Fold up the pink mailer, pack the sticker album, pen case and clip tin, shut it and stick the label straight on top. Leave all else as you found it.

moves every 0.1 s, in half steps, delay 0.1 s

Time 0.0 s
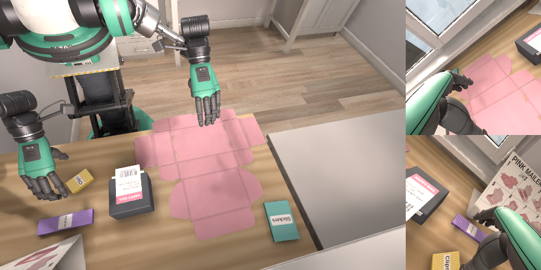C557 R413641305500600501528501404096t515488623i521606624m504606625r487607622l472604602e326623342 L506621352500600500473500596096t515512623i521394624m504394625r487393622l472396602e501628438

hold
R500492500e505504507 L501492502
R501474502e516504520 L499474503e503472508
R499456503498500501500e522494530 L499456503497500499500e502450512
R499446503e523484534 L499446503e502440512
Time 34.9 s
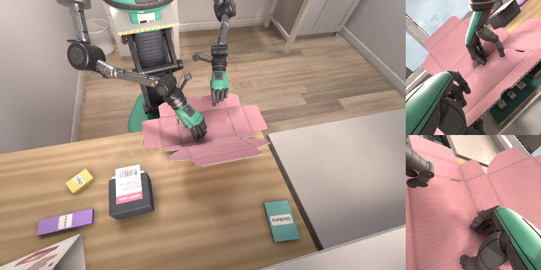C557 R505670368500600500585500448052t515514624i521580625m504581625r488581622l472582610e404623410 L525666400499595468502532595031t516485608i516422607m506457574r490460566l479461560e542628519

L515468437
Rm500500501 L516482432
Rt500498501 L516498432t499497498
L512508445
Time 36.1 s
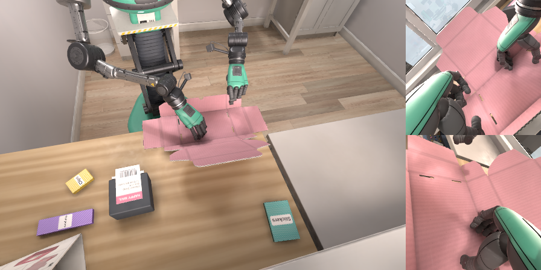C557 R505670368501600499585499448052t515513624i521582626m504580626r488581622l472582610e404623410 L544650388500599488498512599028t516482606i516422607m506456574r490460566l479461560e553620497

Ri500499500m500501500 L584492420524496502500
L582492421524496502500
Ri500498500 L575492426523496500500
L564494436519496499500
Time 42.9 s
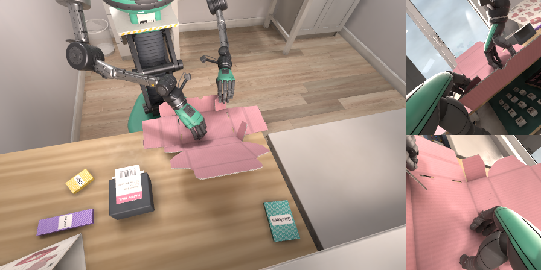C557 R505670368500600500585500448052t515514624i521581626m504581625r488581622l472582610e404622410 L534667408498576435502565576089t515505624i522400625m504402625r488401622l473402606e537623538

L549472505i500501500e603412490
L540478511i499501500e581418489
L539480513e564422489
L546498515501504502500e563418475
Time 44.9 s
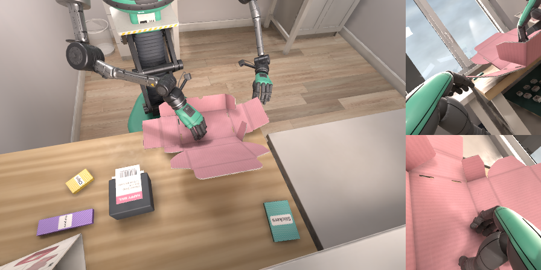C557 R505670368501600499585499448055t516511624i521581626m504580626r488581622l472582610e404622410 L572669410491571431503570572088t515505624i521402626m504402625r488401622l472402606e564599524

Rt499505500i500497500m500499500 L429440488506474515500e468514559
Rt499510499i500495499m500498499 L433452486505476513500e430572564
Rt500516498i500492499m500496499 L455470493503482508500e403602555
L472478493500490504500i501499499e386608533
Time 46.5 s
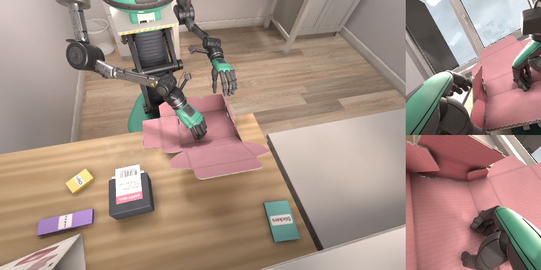C557 R505670368500600500585500448046t515519624i521580625m504579625r488581622l472582610e404622410 L528652402508578438464560571089t515505624i521401626m504402625r488401622l473402606e489638528

L577494519494502507500i500501500e620488541
L589496523493508505500e635474544
L592496519493516498500e661448545
L587500515495522493500i500501500e668426539
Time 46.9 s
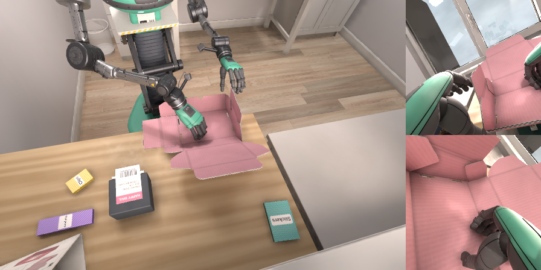C557 R505670368500600500585500448046t516519624i521579625m504579625r488581622l472582610e404622410 L543651406503575434465562570088t515505624i521401626m504402625r488401622l473402606e518632537

Ri500500501 L558500508e610440521
L524500502499506496500e541476506
Le504498500
Li500499500
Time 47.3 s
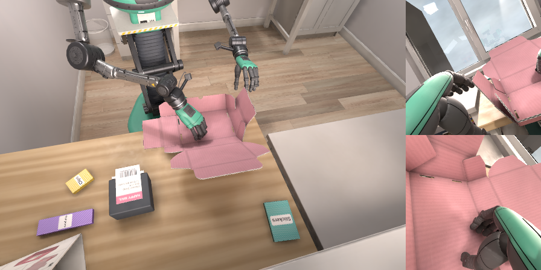C557 R505670368500600500585500448046t516518624i521579625m504580625r488581622l472582610e404622410 L553651408499574433473565571088t515505624i521402626m504402625r488401622l473402606e532625539

hold
L511504500500502500500
L536504504500510496500
L547504506499516492500
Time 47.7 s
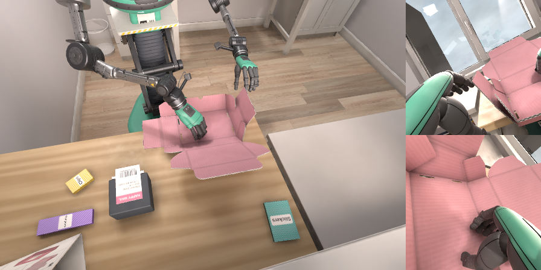C557 R505670368501600500585499448046t516519624i521579625m504580625r488581622l472582610e404622410 L554651408499574433475565572088t515505624i521401626m504402625r488401622l473402606e538620540

L533502503
hold
hold
hold
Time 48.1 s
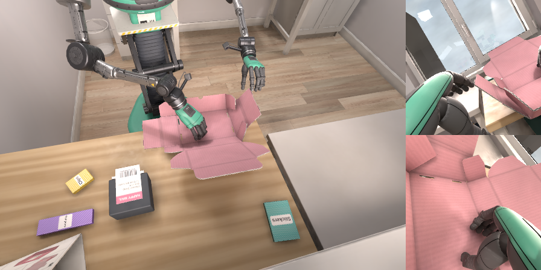C557 R505670368501600500585499448046t516518624i521579625m504580625r488581622l472582610e404622410 L560651409497573432481566573088t515505624i521401626m504402625r488401622l473402606e548612539

hold
hold
hold
hold
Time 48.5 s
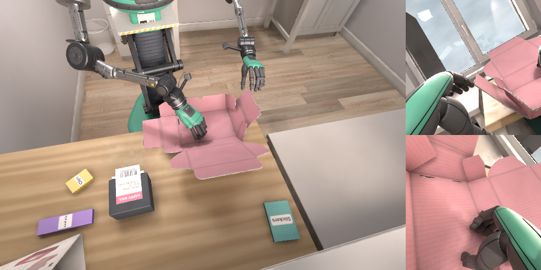C557 R505670368501600500585499448046t516518624i521579625m504580625r488581622l472582610e404622410 L560651409497574432481566573088t515505624i521401626m504402625r488401622l473402606e547612540

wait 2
L499502498500502500500e512488498
R492520501t499496501i500501500l500501500 L501500497502502499500t500497500i500502500m500503500r500503500l500503501e516484496
R494494500t499491501i500505501m500505501r500504500l500505499 L505490492509506497500t500491500i500508500m500509500r500508500l500508503e514488493
R494460500501502504500t499483501i500513501m500513501r500512500l500510498 L508476486517512494500t500488500i500512500m500512500r500512500l500512503e517492487
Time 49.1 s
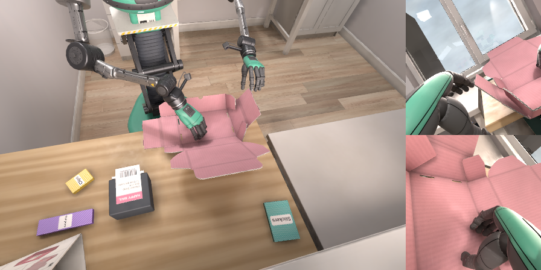C557 R504670368499600500585501448050t515516624i521581626m504580625r488581622l472584609e404622410 L560651409497575434483564575082t515502624i521404626m504405625r488404622l473408608e550610539

R493424494501506502500t500480500i500517500m500517500r500516500l501512497 L509464484523518492500t500488500i500511500m500512500r500512500l499506501e528482479
R487408488501512502500t500485500i500514499m500514500r500514500l500512497 L510458481526520490500t500490500i500511500m500510500r500511500l499501499e545462471
R471424472503520503500 L509458479528522490500t500496500i500504500m500505500r500505500l499497498e556444460
R455450459506528504500m500503500 L507462478528522490500t500497500i500504500m500504500r500504500l499497498
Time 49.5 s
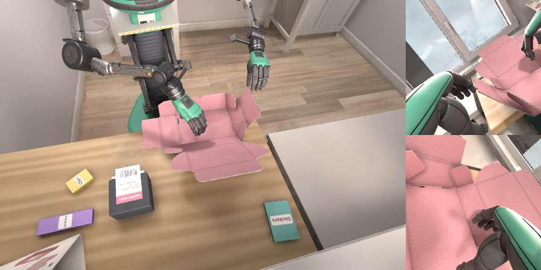C557 R501654365498600501580502441087t515496625i521598625m504598626r488598622l472598606e402618406 L562643405494586450499550586056t515489624i521418626m504418625r488418622l473417611e558602533

R444474452506534504500 L501466474526522488500t500497500m500501500l499500498e543458450
R442486453506534504500 L495472470526522488500t500487499i500507500m500504500e532478441
R442492451506534504500 L486480462526522490500t500499500i500501500m500501500l500497498
R443490450506532504500 L475488456526524490500l500499499
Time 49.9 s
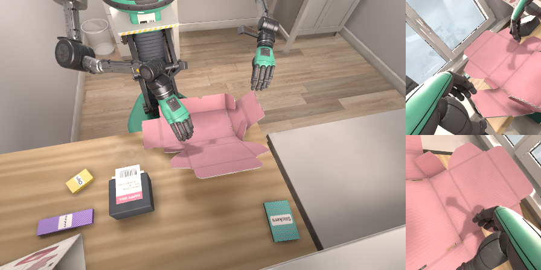C557 R489649355496600506563507423088t515495625i521598625m504599625r488599622l472597606e398616404 L561638400494595469517532593045t515481624i521422626m504421625r488419622l472417609e565597520

R442494453507532506500 L456502444523526492500m500499500
R442492451504532505500 L441512432520528491500
R447492455504530505500 L432518425520528491500
R456494463504526505500 L427522424522528490500
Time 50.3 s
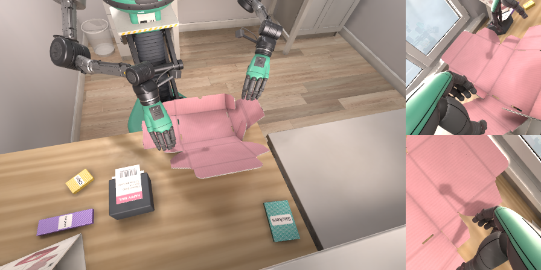C557 R477648346495599511543512411088t515495625i521598625m504599625r488599622l472597606e395614403 L550641387496599486537514592052t515487624i521420626m504420625r488419622l473417609e563607497

R475496479 L429530428520526491500
R491498493500506500500 L433542435516524492500
L447566454511516496500
R501500502500500500500 L462586473506508498500
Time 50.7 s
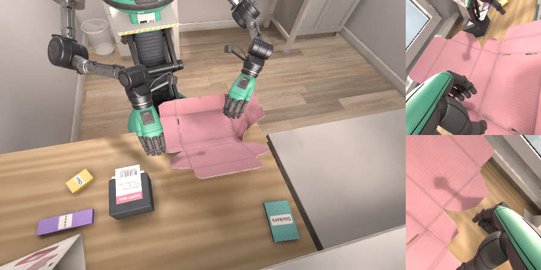C557 R474647343495599513537514408088t515495625i521598625m504599625r488599622l472597606e395614402 L536650374500600500553500585052t515487624i521420626m504420625r488419622l473417609e555611476

L477596489502504499500
L485592495
L493576498
L496558501
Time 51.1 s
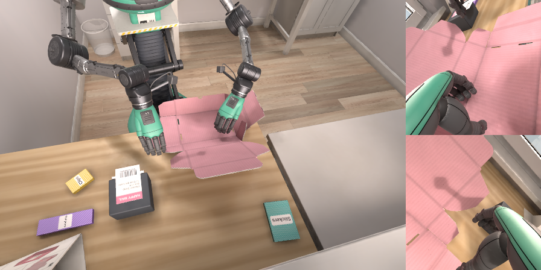C557 R474647343495599513537514408088t515495625i521598625m504599625r488599622l472597606e395614402 L533669372500600502555498584052t515487624i521420626m504420625r488419622l473417609e549616474

L500530500
L501518504
Lm500499500
hold
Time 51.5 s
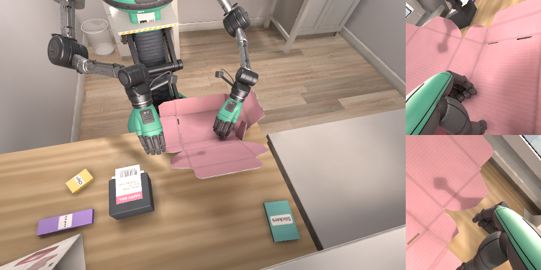C557 R474647343495599513537514408088t515495625i521598625m504599625r488599622l472597606e395614402 L532671372500600500555500584051t515487624i521421625m504420625r488419622l473417609e548617473

Li500497500
Lm500499500
R501500497 Li500496500
R502500495
Lt500499500m499499501
Li500496501
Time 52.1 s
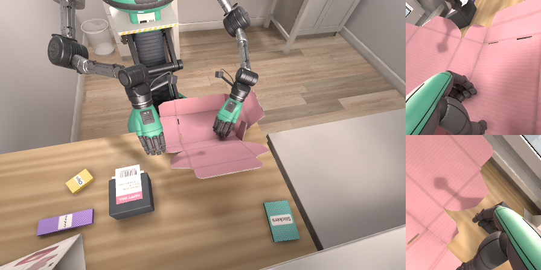C557 R474647343495599513537514408088t515495625i521598625m504599625r488599622l472597606e395614402 L532671372500600500555500584051t515487624i521421625m504420625r488419622l473417609e548617473

hold
Li500495501
R504518499 L503520503
R506546498
